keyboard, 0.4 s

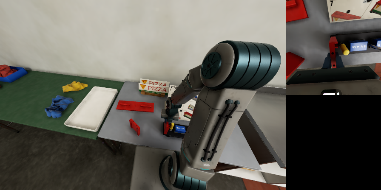R 179 648 338, 0 100 -1, 98 -1 -19, 14. Base. Camera 782, 0 73 69, 100 0 0

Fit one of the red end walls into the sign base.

> d1 z15
